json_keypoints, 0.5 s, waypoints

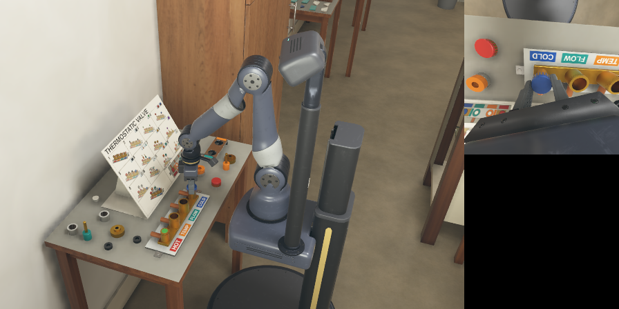R 348 34 69, 0 0 -100, -35 94 0, 37. Base. Camera -205 1280 1218, 25 -77 -59, -95 -32 3
{"arm": {"points": [347.9, 34.8, 189.3, 358.1, 7.8, 69.4, 338.2, 61.1, 69.2]}, "base": [0.0, 0.0, 0.000]}

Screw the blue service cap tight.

{"arm": {"points": [347.2, 35.0, 189.0, 372.8, 9.1, 69.1, 322.3, 60.2, 68.9]}, "base": [-0.2, -0.2, 0.000]}
